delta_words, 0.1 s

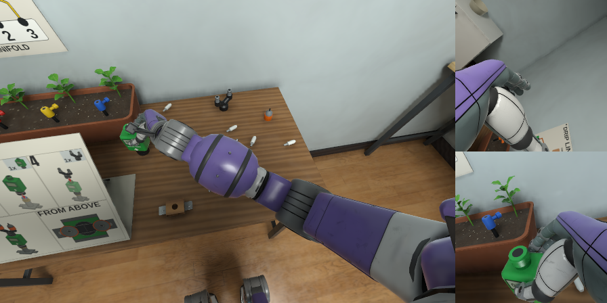R -264 451 343, -76 64 0, 0 0 100, 40, tips 16 16 124, 21 72 125, 4 72 125, -12 71 122. L -447 -106 101, -51 11 86, 83 -21 52, 96, tips 15 12 123, 21 -106 124, 4 -106 125, -13 -107 122. Base. Head -13 58. Camera 561, 0 85 53, 100 0 0

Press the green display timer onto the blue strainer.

R right 38 up 32 near 7 ccw 11 close 15t501529493i499482495m500491498r500496499 L right 1
